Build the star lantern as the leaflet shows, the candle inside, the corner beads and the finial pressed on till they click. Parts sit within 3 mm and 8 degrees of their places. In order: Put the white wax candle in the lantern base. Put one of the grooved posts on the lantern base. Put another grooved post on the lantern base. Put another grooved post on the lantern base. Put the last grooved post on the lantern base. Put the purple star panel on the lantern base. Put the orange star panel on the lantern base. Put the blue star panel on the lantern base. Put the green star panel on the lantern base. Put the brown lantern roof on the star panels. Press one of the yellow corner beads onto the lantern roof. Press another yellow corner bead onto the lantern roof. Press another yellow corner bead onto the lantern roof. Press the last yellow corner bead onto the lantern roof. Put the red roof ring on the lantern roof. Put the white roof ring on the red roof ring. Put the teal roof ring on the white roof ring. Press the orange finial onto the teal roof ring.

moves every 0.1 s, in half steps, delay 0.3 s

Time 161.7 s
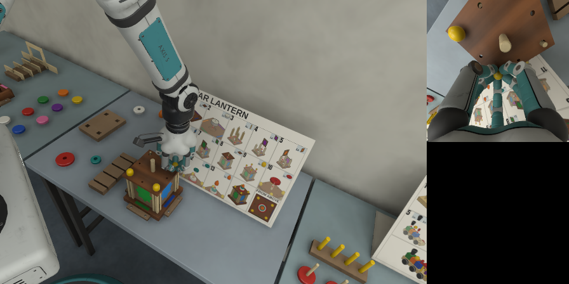C544 R493652381500600500553500585012t500486646i515497645m509512646r492511646l487496645e454505340

hold
R500500498
R500502498
R500502498
R500502498t500514492i481505488m488484488r512485488l518506488
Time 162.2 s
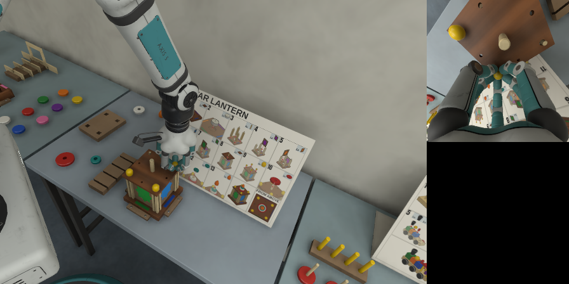C544 R492651381500600500553500585012t500486646i515497645m509512646r492511646l487496645e454504339

Rt500505498i493502497m496494497r504495497l507502497
Rt500499500i501500500m500501500r499500500l499500500
hold
Rt500499499i500500499m500500499r500500499l500500499
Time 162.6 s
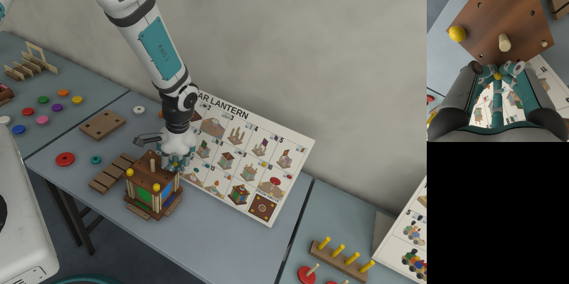C544 R493652381500600500553500585013t500485646i515497646m509512646r491511646l487496645e454504340

Ri500500499m500500499r500500499l500500499
Rt500499499i501500499m501500499r500501499l499500499
hold
Rt500499500i501499500m501501500r500501500l499499500
Rt500498500i502499500m501502500r499502500l498499500
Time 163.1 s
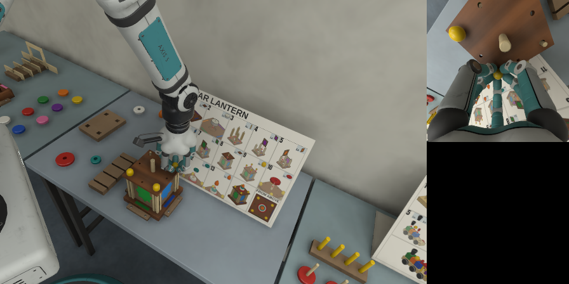C544 R493652381500600500553500585017t500483646i517496646m510514646r490512646l485495646e454504340

hold
Rt500498501i501499501r498503501l497499501
Rt500498501i501499501m501502501l497499501
Ri501498501r499502501
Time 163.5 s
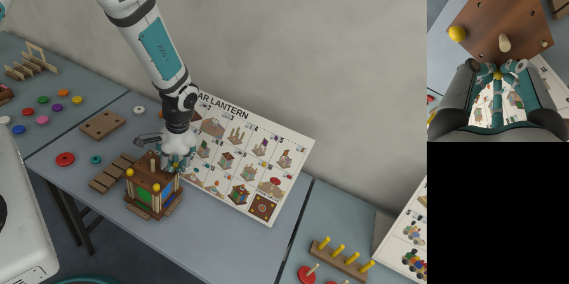C544 R493652381500600500553500585020t500481646i519496645m512515646r489514645l484495645e454504340

Rl498499501
R498496498t500499500r500501500
R498484498m500501500
R500472496t500498500i502499500m501502500r499502500l498499500
R506460499
R514450502500504500500
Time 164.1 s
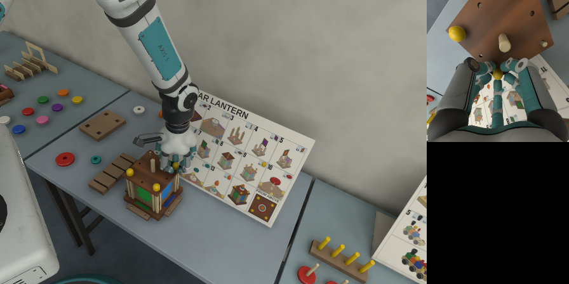C544 R493652381500600500553500585025t500479647i520494646m513517646r488516646l480493646e454504340

R537442510500516500500l499500500
R560438519500530500500
R580436525500546500500
R590434528500558500500
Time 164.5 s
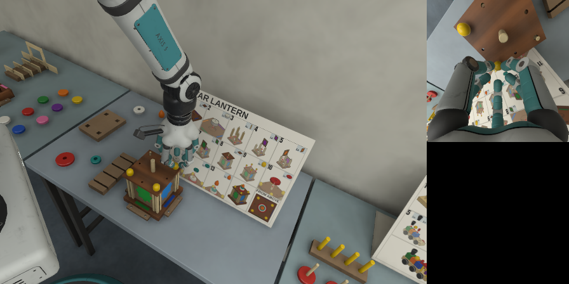C544 R494644382500600500554500584029t500477647i522493646m513518646r487518646l479493646e451501336

R591432528500564500500
R590432528500564500500
R590432528500562500500
R590432528500558498500
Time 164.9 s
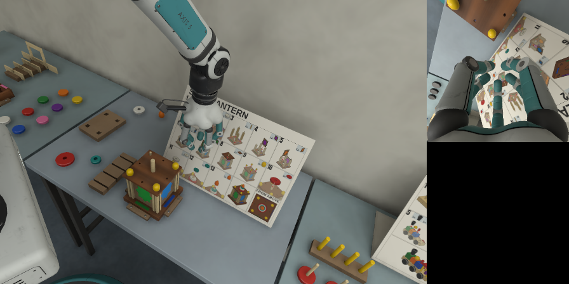C544 R510630387500600500578500563029t500477647i522493646m514518647r487518646l478493646e453501334

R582438523502546498500
R568446520502530500500
R551460514500514500500
R535472510500504498500
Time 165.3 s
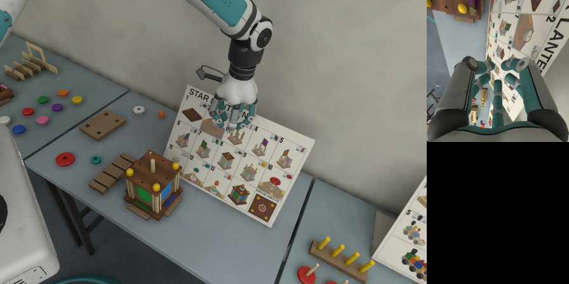C544 R530616394500600500598500522029t500477647i522493646m514518647r487518646l478493646e460506336

R516484504
R504494498
hold
hold
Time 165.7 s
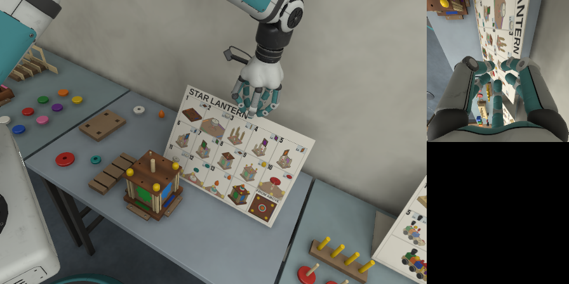C544 R541607398500600500600500507029t500477647i522493646m514518647r487518647l478493646e465511338

hold
B506496500
B516488500
B528480500
B536474500
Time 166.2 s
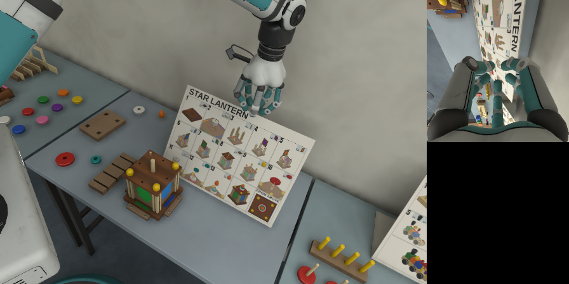C544 R542607398500600500600500508029t500477647i522493646m514518647r487518647l478493646e466511339

B540471500
B541470500
B537473500
B530478500
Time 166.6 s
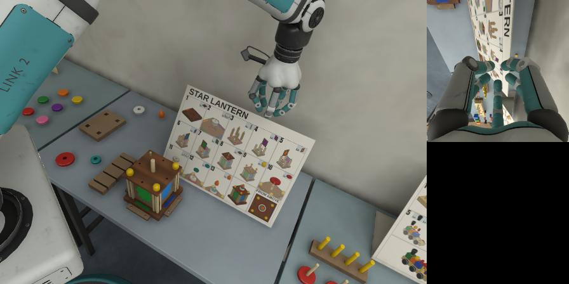C544 R555606398501600500600499508029t500477647i522493646m514518647r487518647l478493646e479511339

B521485500
B510493500
R494496499
hold
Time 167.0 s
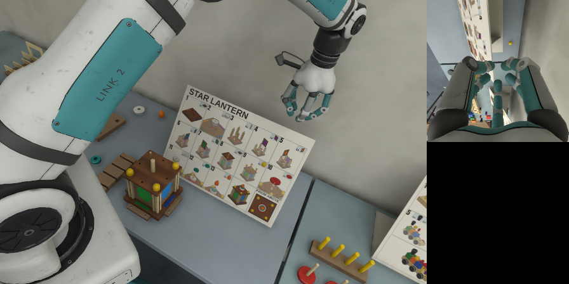C544 R575607398500600500600500508029t500477647i522493646m514518647r487518646l478493646e498511339

hold
hold
hold
hold
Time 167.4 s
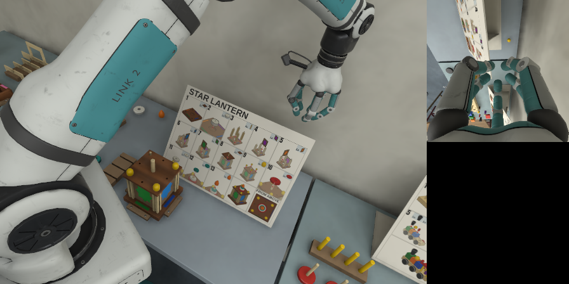C544 R577606398501600501600499508029t500477647i522493646m514518647r487518647l478493646e501510338

hold
hold
hold
R511500511
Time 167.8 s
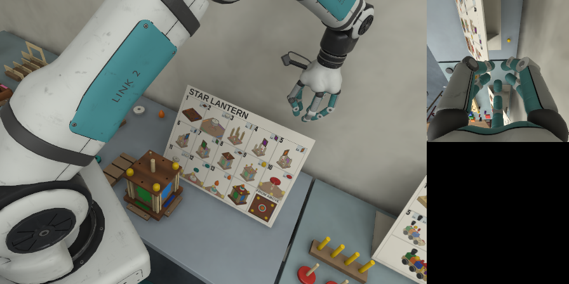C544 R578607399500600500600500508029t500477647i522493646m514518647r487518647l478493646e501511339

R523504529
R533518544
R537532548
R528554535
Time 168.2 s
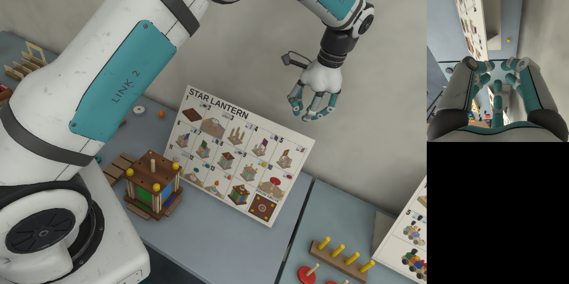C544 R579606400501600500600499508029t500477647i522493646m514518647r487518647l478493646e502512339

R514572516
R504582502
R498584498
R498586498
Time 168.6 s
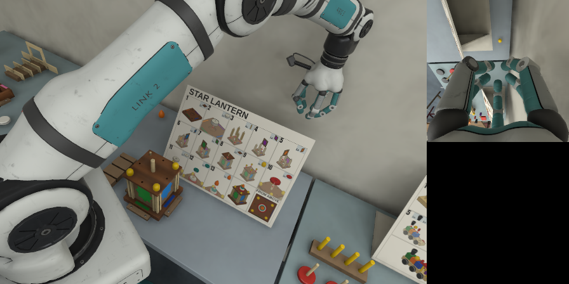C544 R586614409500600500600500508029t500477647i522493646m514518647r487518647l478493646e509524347

R500586498
R500586496
R500584496500500500500
R500584498
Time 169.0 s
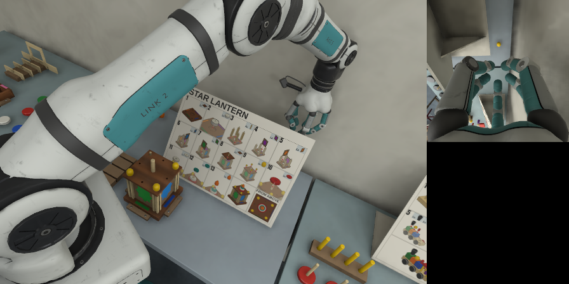C544 R586630410500600500600500508029t500477647i522493646m514518647r487518647l478493646e513532350

R500584500
R500584500
R502580502
R500564500
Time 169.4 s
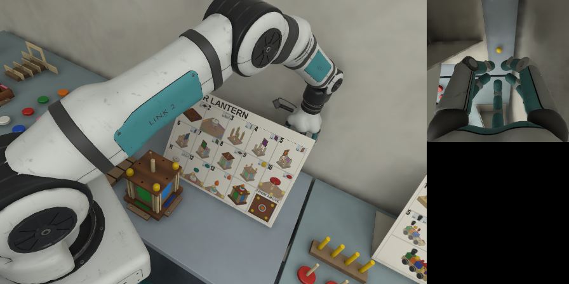C544 R586652410500600500600500508029t500477647i522493646m514518647r487518647l478493646e516541353

R500546500
R500522498
hold
hold
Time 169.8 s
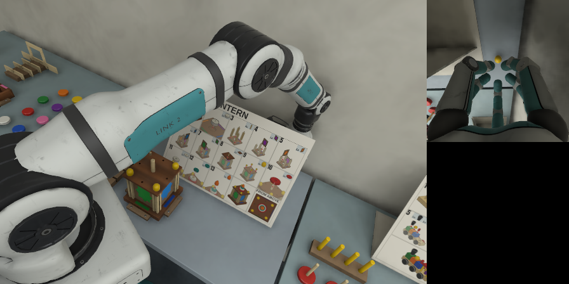C544 R587667411500600500600500508029t500477647i522493646m514518647r487518647l478493646e519553355

hold
R498512498
R498526498
R498534498
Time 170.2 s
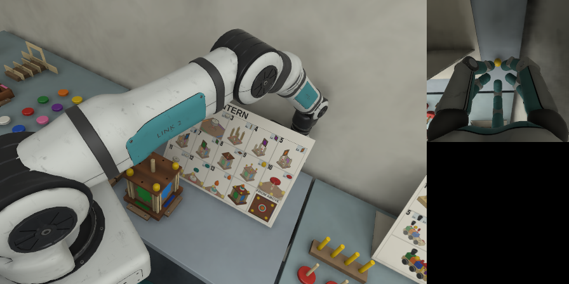C544 R587672411500600500600500508029t500477647i522493646m514518647r487518647l478493646e520555356

R500532498
R498530498
R498524498t500502500i499500500m499499500r501499500l501501500
R498516498t500501499m499499499r501499499l502501499
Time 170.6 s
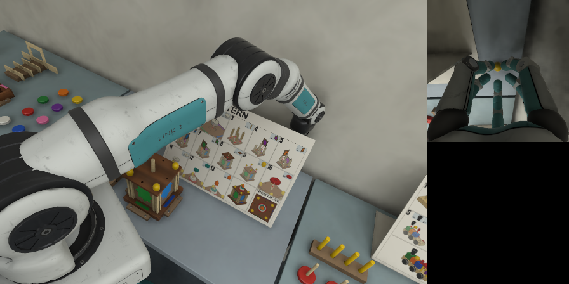C544 R587677411500600500600500508029t500477647i522493646m514518647r487518647l478493646e520559356

R500508498t500504498i494502497m496495497r504495497l506502497
R500502498t500502500i498501500m499498500r501498500l502500500
Rt500501500i498501499m499499500r501499500l501500500
Rt500503499i495502498m497496498r503496498l505501498
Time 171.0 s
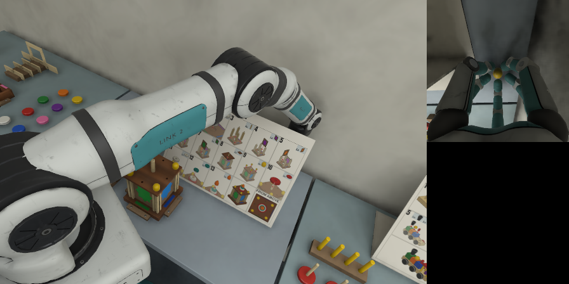C544 R587683411500600500600500508028t500478646i521493646m513518646r487518646l479493646e521564357

Rt500501501i500500501m500500501r500500501l501500501
Rt500502502i499500502m499499502r501498502l502501502
Rt500502501i499500502m499499502
Rt500505500i496501500m498497500r502497500l504501500
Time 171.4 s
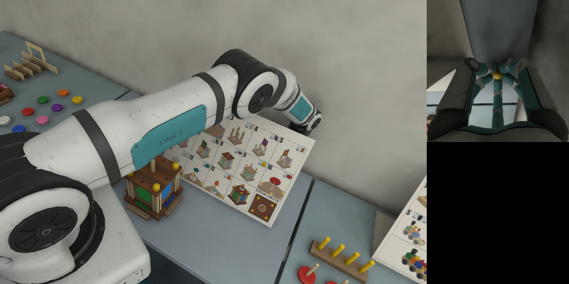C544 R587683411500600500600500508019t500482645i516495644m510514645r490514645l484494645e521564357

Rt500506500i495502500m497495500r504495500l506502500
Rt500501500i499500500m498497500r501499500
Rt500503498i496501498m497496497r503496497l504501497
Rt500506496i491503495m494492494r506492494l508503494
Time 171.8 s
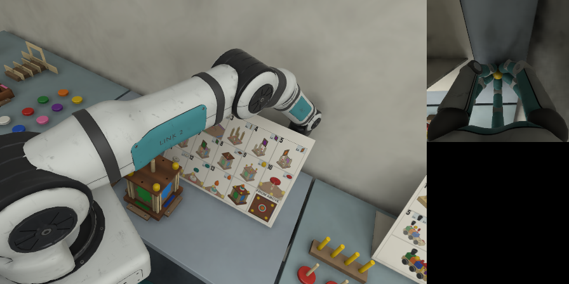C544 R587683411500600500600500508016t500484647i516495647m510513647r490513647l485495647e521564357

Rt500510494i487504492m492489491r508488491l512504491
Rm492490493r507489493l512504493
Rr507490493l511504494
hold
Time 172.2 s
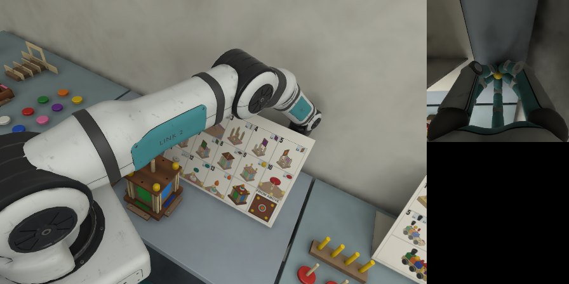C544 R587683411500600500600500508014t500485647i515495647m509512647r491512647l486495647e521564357

hold
R498486496
R498470496
R498450496
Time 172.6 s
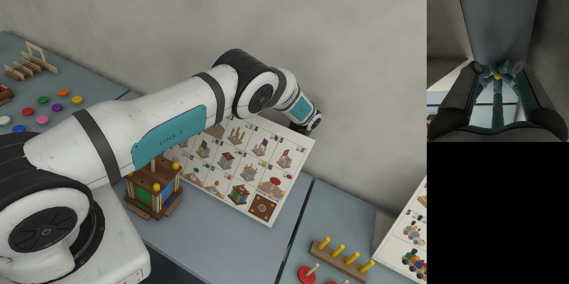C544 R587683411500600500600500508013t500485646i514495646m509512646r491512646l486495646e521564357

R498434496
R496422496
R495416493
R494414495
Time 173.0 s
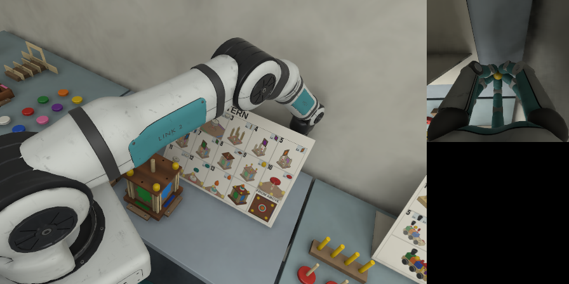C544 R587676411500600500600500508013t500485646i514495646m509512646r491512646l486495646e520559356

R496412498
R494412497
R494414499
R494414501
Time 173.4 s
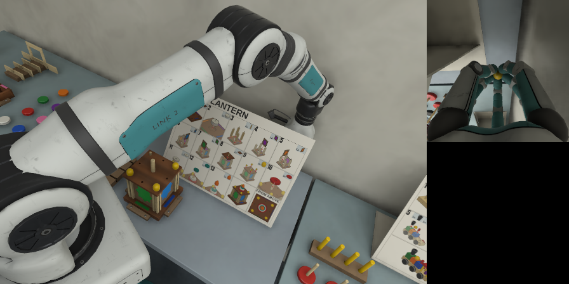C544 R586658411500600500600500508013t500485646i514495646m509512646r491512646l486495646e517546354

R492414501
R488414503
R485414504
R479416504
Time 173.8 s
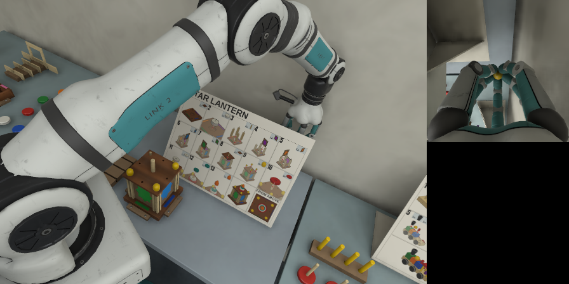C544 R585640411500600500600500508013t500485646i514495646m509512646r491512646l486495646e514535352

R472420503
R451422503
R432426501
R407444490
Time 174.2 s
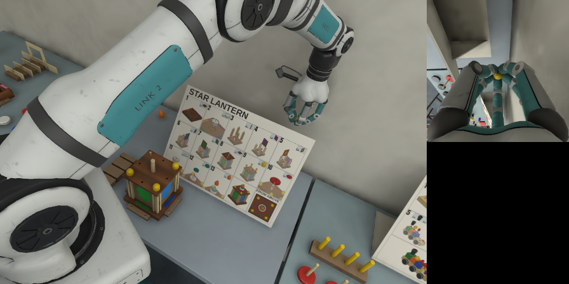C544 R581622413500600500600500508013t500485646i514495646m509512646r491512646l486495646e509526349

R388468480
R378492471
R377510466
R377522464m494489493
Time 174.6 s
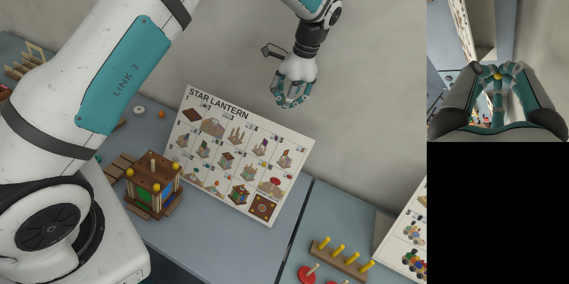C544 R564608412501600500600499508013t500486646i514495646m509512646r491512646l486495646e498512345

R379528465
R379534467
R381540469
R382544473
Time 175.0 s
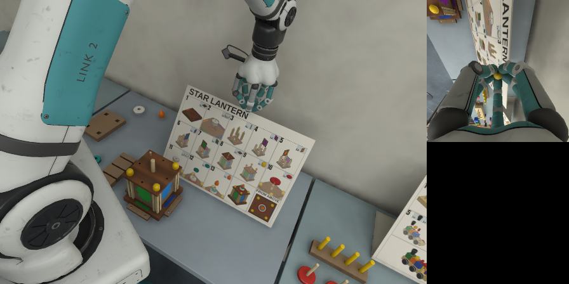C544 R537611405501600500600499508013t500485646i514495646m509512646r491512646l486495646e483499337

R382546475
R382550475
R386554477
R388558480
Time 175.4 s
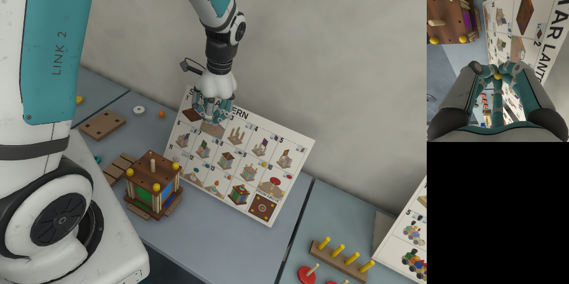C544 R512621399501600500600499508013t500485646i514495646m509512646r491512646l486495646e472494331

R394562480
R409562482
R427558486
R455550491
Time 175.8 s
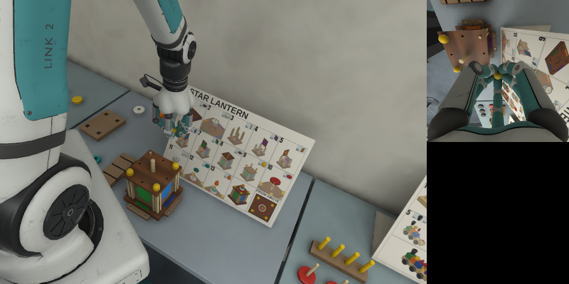C544 R487633395501600500600499508013t500485646i514495646m509512646r491512646l486495646e465492332

R477540493
R492522495
Rm492490493
hold
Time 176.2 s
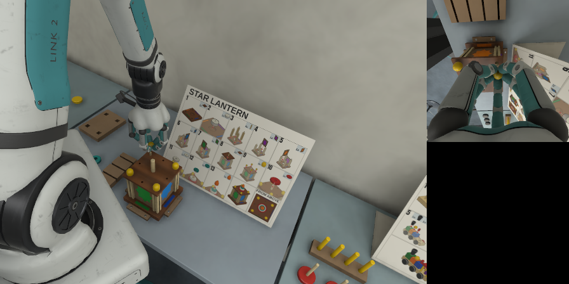C544 R473645392501600500600499508013t500485646i514495646m509512646r491512646l486495646e461495339

hold
R500502498
R500506498
R500508498
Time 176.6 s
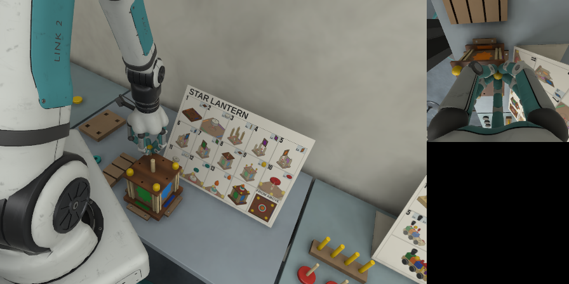C544 R473647392500600500600500508013t500485646i514495646m509512646r491512646l486495646e462496342

R500508498
R500508498
R500508498
R500508498
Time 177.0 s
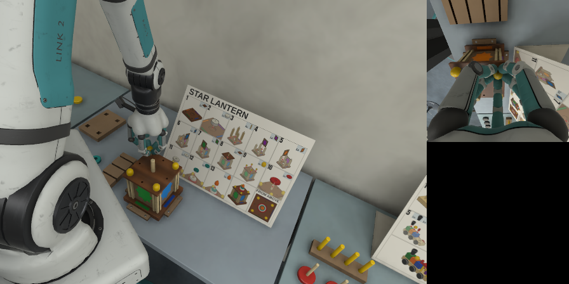C544 R473649392500600500600500508013t500485646i514495646m509512646r491512646l486495646e462497343

R500508498
hold
hold
hold
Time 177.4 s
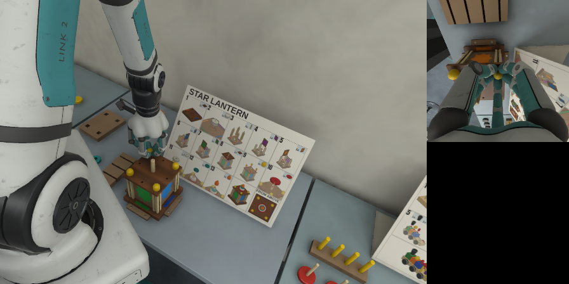C544 R473651392500600500600500508013t500485646i514495646m509512646r491512646l486495646e462498345

R500502498t500510494i486505492m491487491r510489492l513505492
R500504498t500516490i478507485m487481484r514482485l521507485
R498508496t500518489i476508483m485478482r516480483l524508483
R498512496t500518489i476508483r516479483
R500516496
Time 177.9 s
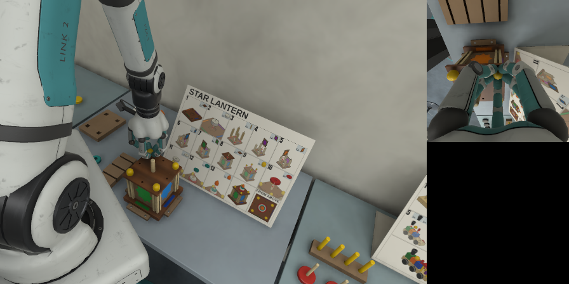C544 R473652392500600500600500508013t500486646i514495646m509512646r491512646l486496646e463499346

R500520496
R500522496m485479483r516479482l524508483
R498524496
R498526496
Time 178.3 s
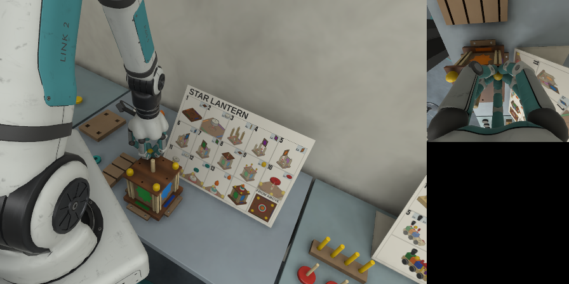C544 R473652392500600500600500508012t500486646i514496645m509512646r492511646l487496645e463499347

R500524496
R500516496
R500508496
R501500494
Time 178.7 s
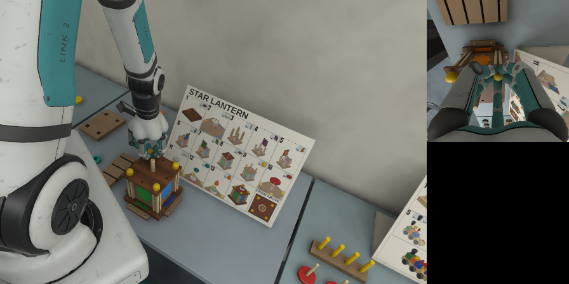C544 R473653393500600501600500507012t500487645i514495645m509512646r492511646l487496645e463499347

R501494494
R500490496
R500490498
hold
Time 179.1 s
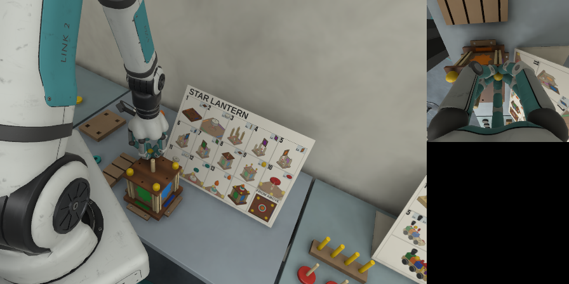C544 R473652392500600500600500508012t500487646i514495646m509512646r491511646l487496645e463499346

R500496498
hold
hold
hold
R500500498
